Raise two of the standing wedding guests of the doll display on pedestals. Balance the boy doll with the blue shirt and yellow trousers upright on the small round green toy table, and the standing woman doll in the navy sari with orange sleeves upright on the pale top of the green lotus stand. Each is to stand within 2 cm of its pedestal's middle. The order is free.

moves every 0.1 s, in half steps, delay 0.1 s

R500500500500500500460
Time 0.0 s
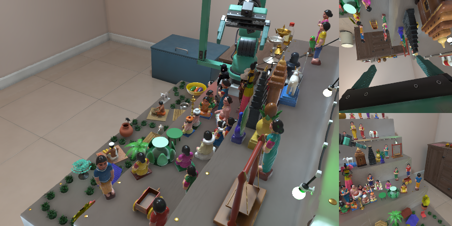C535 R551577439471547416595502469110

R497502497500500503460
R489506494502498507460
R474516487506496515460
R457526480511494524473
R436540471518488541500
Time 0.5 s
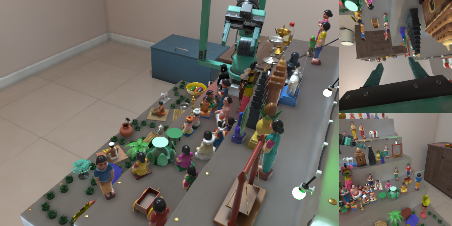C535 R548579437469547417595510471060

R418550462526482554500
R404558456533474568500
R395564451538470577500
R390566452543464584500
R388568450546460586500
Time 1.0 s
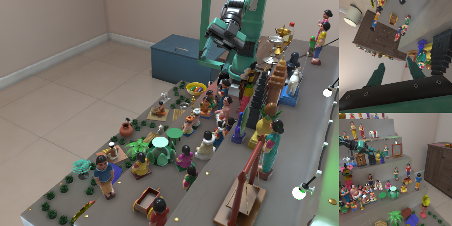C535 R528591427461549422581559496060

R388568450550456587500
R389568449553454590500
R388566450556452589500
R391566450557450588500
R390566452559450586500
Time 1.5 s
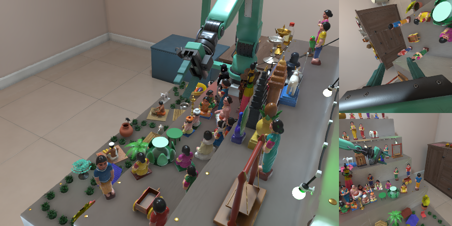C535 R505606416454551427523586545060

R391568450560448585500
R391568450560450582500
R392566449558450578500
R394564450556452571500
R395562451551456564500
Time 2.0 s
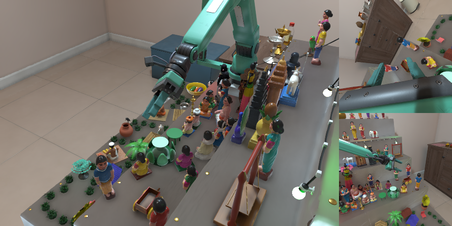C535 R482620405450553432456552573060

R406556457544462554500
R422548463534470543500
R443534472524478530500
R461524481516486521500
R478512490508492512500
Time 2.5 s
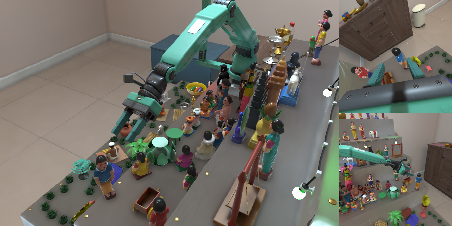C535 R466630398447554435430516570060

hold
hold
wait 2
R498502496
R495504493
R489510486
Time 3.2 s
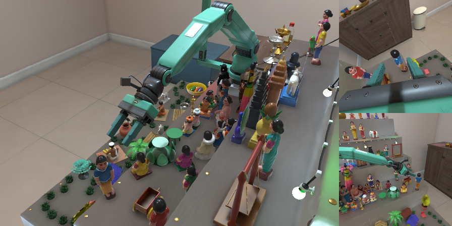C535 R465631397447554435429513569060

R484516479
R474522469
R469526462
R466530457
R466532457
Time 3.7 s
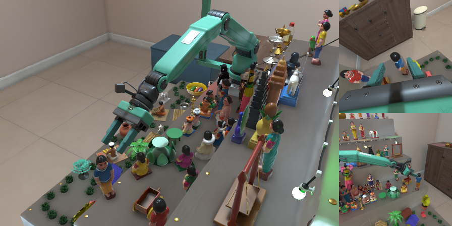C535 R460635391447554435429513569060

R469530462
R476524470
R484516479
R489510486
hold
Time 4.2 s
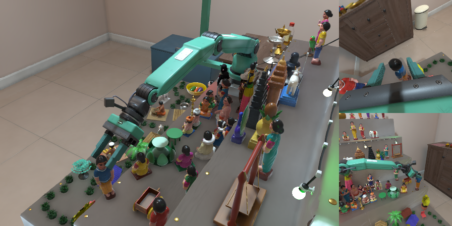C535 R455640384447554435429513569060

hold
hold
hold
R500502500500500500494
hold
hold
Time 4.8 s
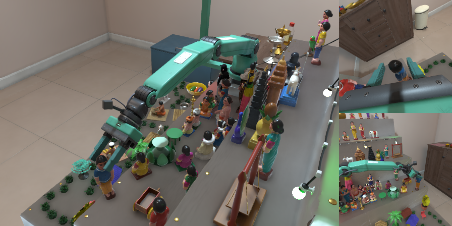C535 R454641383447554435429513569055

R500500500500500500494
hold
R500500500500500500494
hold
R500500500500500500494
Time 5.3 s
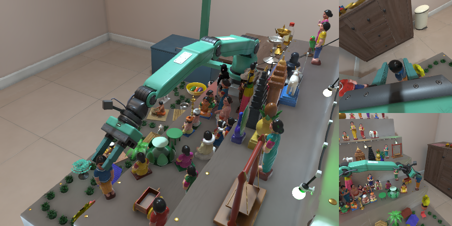C535 R454641383447554435429513569042

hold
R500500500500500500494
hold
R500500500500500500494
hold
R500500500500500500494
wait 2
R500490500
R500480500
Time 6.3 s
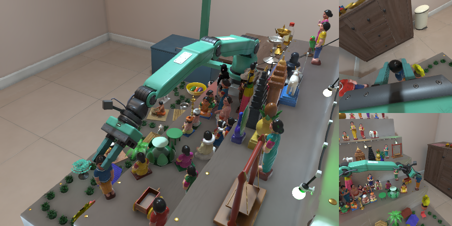C535 R454641383447554435429513569033

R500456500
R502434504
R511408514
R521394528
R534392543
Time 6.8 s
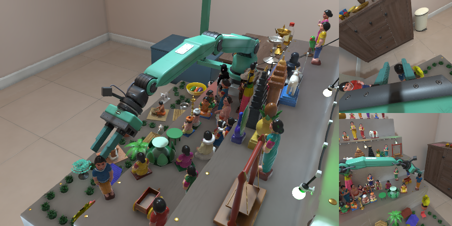C535 R455626385447554435429513569029

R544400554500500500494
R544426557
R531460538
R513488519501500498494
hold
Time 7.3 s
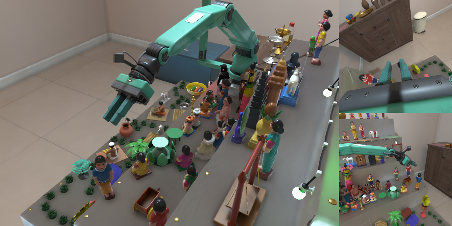C535 R463612394447554435429513569017

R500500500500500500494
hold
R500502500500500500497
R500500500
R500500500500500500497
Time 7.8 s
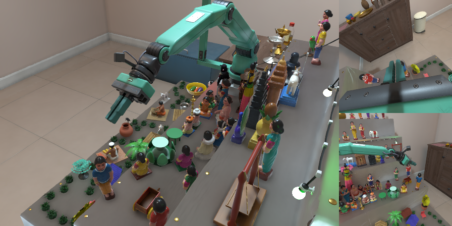C535 R463612395447554435429513569005

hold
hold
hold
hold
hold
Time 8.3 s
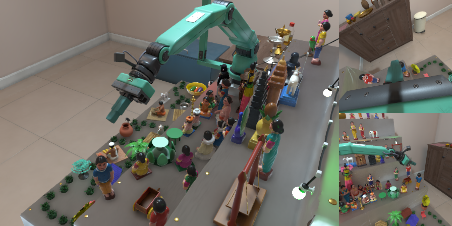C535 R463612394447554435429513569000

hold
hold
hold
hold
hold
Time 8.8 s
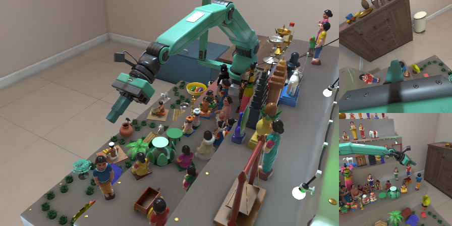C535 R463612394447554435429513569000

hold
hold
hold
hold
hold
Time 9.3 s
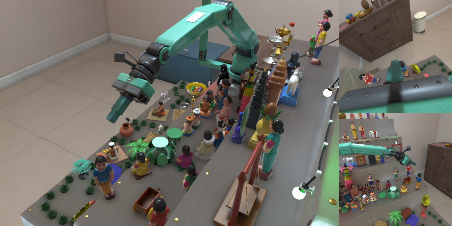C535 R463612394447554435429513569000

hold
R498504499500500500540
R497508497500500500540
R494518495500500500540
R491526492500500500539
R489538488
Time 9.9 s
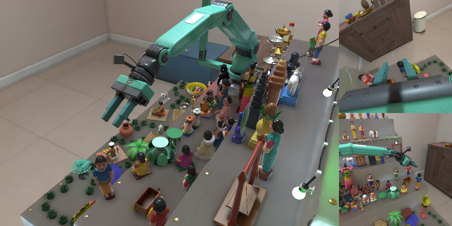C535 R462614394447554435429513569050

R486548486499500502500
R482560481
R479568478
R477572474
R476572473497500500500
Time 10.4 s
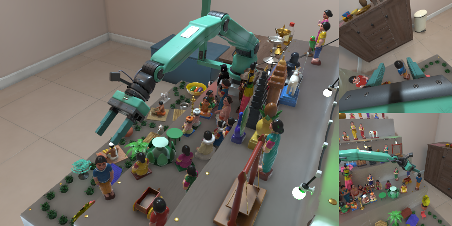C535 R458627390446553434429513569060

R479566472
R480556474
R485544477
R488534480
R493524487
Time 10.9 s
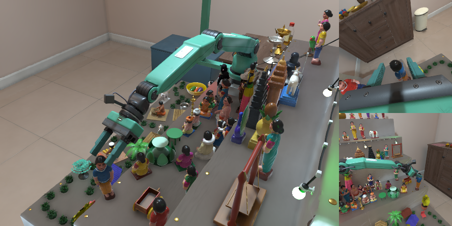C535 R454638384446552434429514569060

R495516491
hold
hold
hold
hold
R500500500500500500494
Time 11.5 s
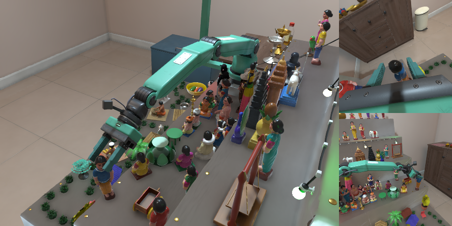C535 R453640383446552434429514569060

hold
R500500500500500500494
R500500500500500500494
R500500500500500500494
R500500500500500500494
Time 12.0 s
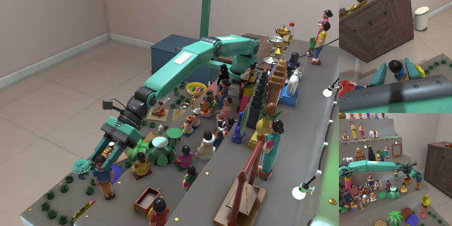C535 R453640383446552434429514569045

R500500500500500500494
R500500500500500500494
R500500500500500500494
R500500500500500500494
R500500500500500500494
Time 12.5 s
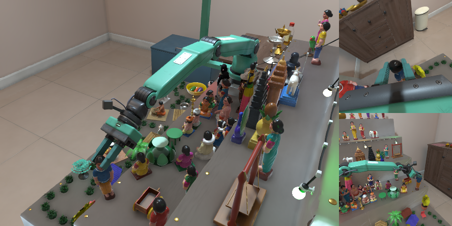C535 R453640383446552434429514569032

hold
R500500500500500500494
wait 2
R500492500
R500480500
R500456503
R502432504
R511408514
